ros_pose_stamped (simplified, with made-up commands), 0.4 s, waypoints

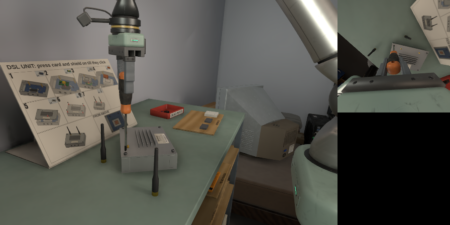R 546 203 226, 0 0 -100, 83 -56 0, 31. Base. Camera 228 651 322, 39 -88 -28, -91 -42 4
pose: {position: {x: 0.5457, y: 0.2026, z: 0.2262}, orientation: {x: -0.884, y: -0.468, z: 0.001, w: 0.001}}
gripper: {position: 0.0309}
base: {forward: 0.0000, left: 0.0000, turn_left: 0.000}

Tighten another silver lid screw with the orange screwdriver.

pose: {position: {x: 0.5472, y: 0.2019, z: 0.2254}, orientation: {x: -0.568, y: -0.823, z: 0.002, w: 0.000}}
gripper: {position: 0.0218}
base: {forward: 0.0000, left: -0.0007, turn_left: 0.000}
